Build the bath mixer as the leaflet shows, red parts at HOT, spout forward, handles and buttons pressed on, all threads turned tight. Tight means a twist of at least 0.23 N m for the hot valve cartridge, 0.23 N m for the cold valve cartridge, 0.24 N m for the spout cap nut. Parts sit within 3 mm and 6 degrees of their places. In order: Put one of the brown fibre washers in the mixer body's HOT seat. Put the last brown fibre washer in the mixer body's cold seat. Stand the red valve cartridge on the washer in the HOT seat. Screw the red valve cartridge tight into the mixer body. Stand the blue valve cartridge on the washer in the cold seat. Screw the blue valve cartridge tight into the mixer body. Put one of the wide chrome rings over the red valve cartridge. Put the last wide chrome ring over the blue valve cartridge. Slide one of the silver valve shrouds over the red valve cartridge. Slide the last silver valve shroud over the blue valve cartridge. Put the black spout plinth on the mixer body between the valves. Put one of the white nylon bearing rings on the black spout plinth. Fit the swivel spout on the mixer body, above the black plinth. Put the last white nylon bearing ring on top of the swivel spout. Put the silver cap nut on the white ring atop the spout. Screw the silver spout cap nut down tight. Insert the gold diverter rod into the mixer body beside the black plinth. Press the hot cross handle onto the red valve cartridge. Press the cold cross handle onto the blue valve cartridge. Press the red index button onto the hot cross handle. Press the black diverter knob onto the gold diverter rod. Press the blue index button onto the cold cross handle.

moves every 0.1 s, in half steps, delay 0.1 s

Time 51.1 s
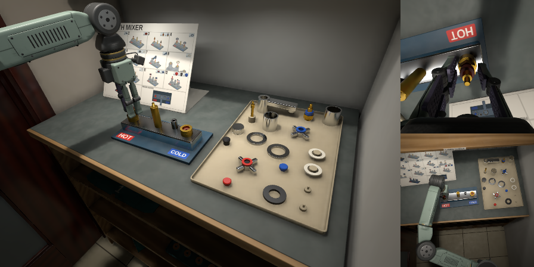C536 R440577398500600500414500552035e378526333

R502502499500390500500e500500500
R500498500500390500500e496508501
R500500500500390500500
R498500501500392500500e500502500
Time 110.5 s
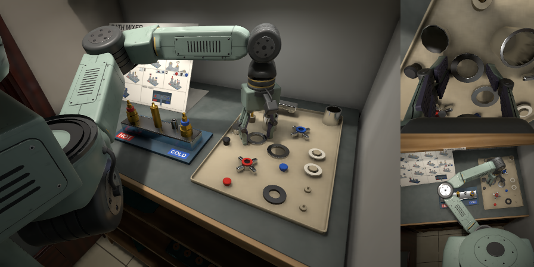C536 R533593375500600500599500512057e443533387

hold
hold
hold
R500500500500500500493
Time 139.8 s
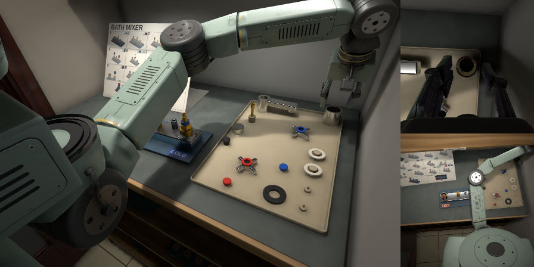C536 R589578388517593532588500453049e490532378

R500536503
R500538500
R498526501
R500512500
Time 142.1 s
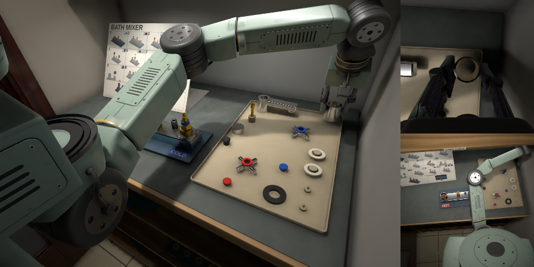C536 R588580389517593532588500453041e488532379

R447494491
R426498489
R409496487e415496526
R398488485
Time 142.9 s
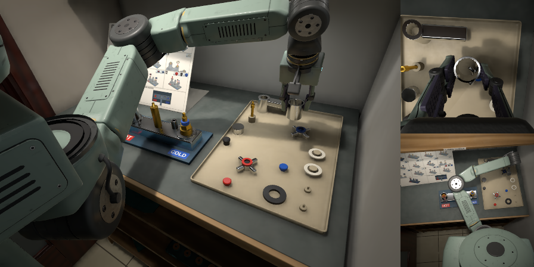C536 R555572384518593532588499453041e454526385

R415446487
R412456487
R403466486
R398470485
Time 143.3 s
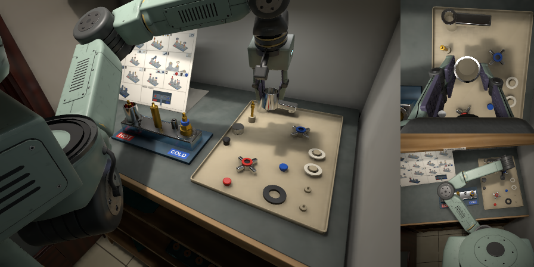C536 R536562381518593532588499453041e436523383

R396472486
R395474484
R395474484
R395474484
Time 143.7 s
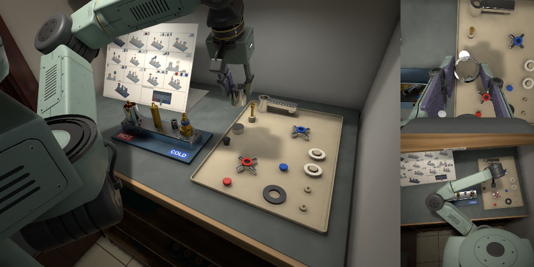C536 R514556378518593532588499453041e416526378

R396474486e408514458
R407480488e411502445
R417486488e424508449
R433496489e435508451
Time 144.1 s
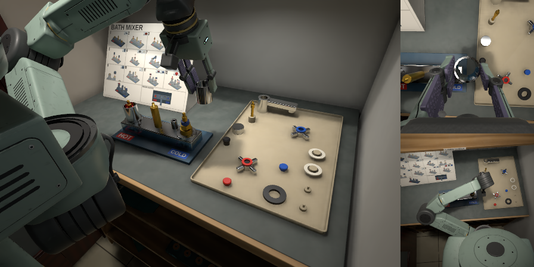C536 R493552375517593532588500453041e398529368

R451506493e446502453
R472516495e465502468
R486518498
R494514499
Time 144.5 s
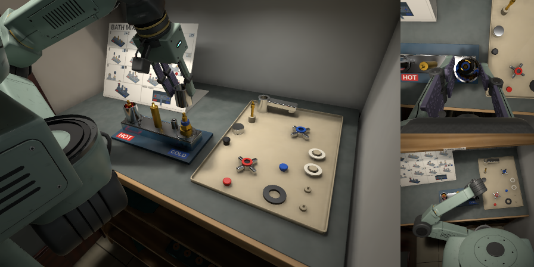C536 R484554373517593532588500453041e389530361

hold
hold
hold
R500506500
R498514501
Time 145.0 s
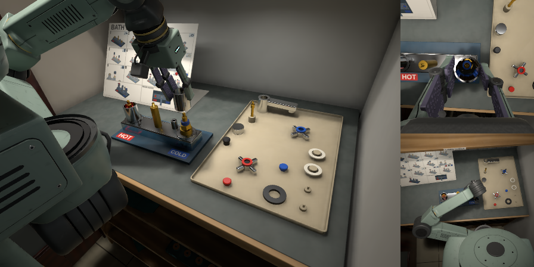C536 R483555373517593532588500453041e389531361

R498528501
R500536500
R500540500
R500538500
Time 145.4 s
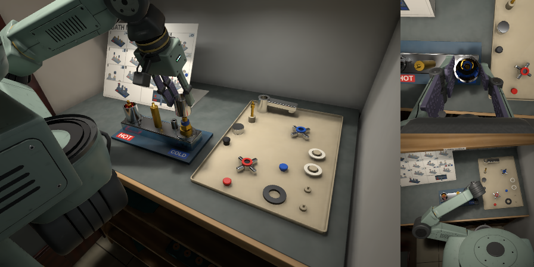C536 R483561373517593532588500453041e388534362

R500528500
R500518500
R499512498
R499514498
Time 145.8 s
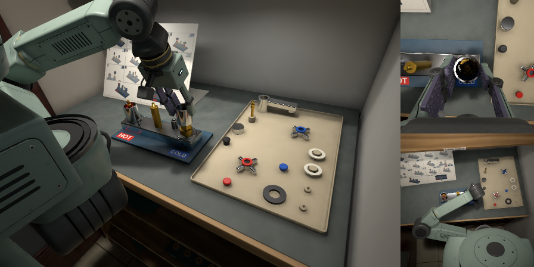C536 R483567373517593532588500453041e387537362

R500520500
R500526500
R500526500
R500522500
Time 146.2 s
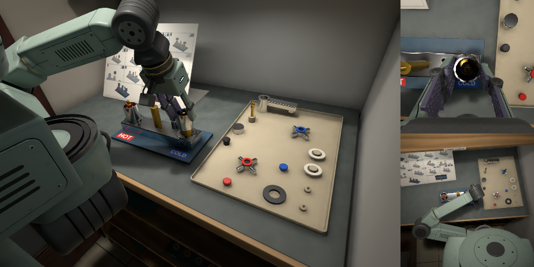C536 R483572373517593532588500453041e386539362

R500516500
R500510500
hold
hold
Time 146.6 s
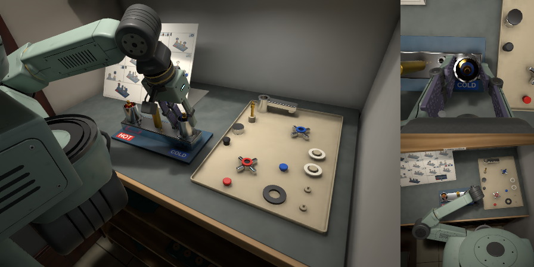C536 R483574373517593532588500453041e386541362

R500500500500500500510
R500500500500500500508
hold
hold
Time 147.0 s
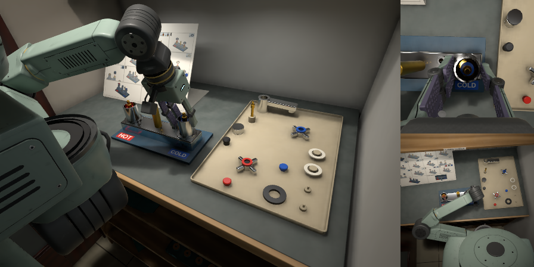C536 R483574373517593532588500453049e386541362

R500492500
R500478500
R503464498498500501500e509472499
R509456491497500502500
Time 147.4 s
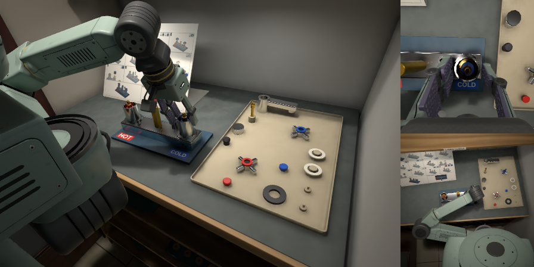C536 R483571373517593531588500453049e387538362

R517460483495500504507
R529472475492500503500
R545488460491500504500
R559506445489500505500
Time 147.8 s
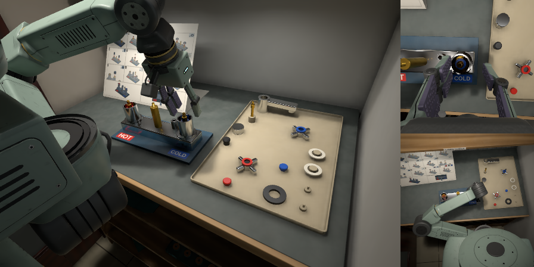C536 R488564369515595527589500453056e395529366

R568522437487500507500
R573536433487500507500e600476554
R571542434486500505500e614508566
R571546434486500505500e618516561
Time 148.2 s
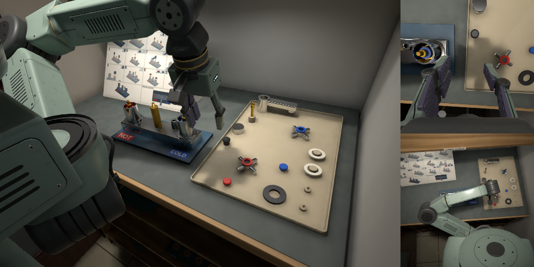C536 R502569355510598519589500454056e416523376

R573546433486500505500e623520552
R571546431486500505500e626524542
R568544434486500505500e617516526
R568542437486500505500e616526520
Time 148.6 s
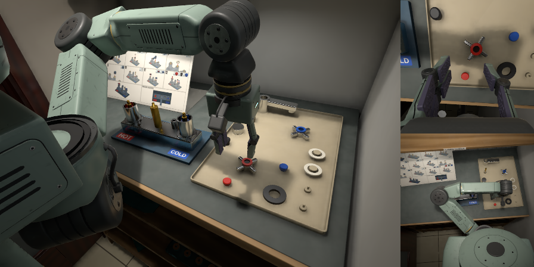C536 R518579341505599509589500454056e443526385

R561538444489502505500e606540517
R552534453491502504500
R539526462492500503500
R524516475493500500500
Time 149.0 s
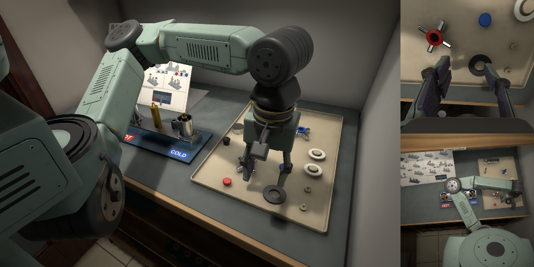C536 R530587329500600502588501453056e462532386

R515508487
hold
R502500499
hold
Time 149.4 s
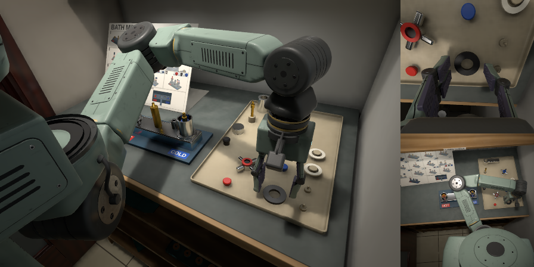C536 R532589327500600500589500453056e464532386

hold
R500506500
R500512500
R500518500
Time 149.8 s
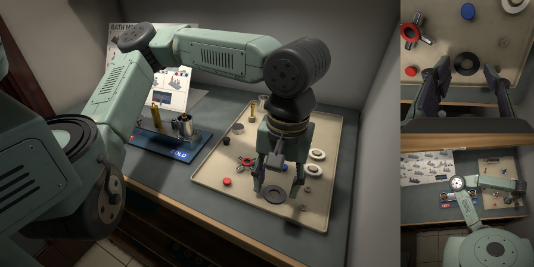C536 R533590327501600500588499453056e464533386

R498520501
R498514501
R500506500
hold
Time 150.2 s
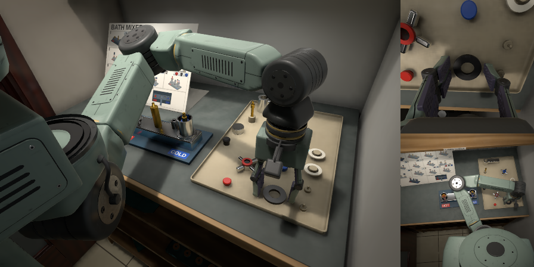C536 R532593327501600500588499453056e464534387

hold
R500500500500500500484
hold
hold
hold
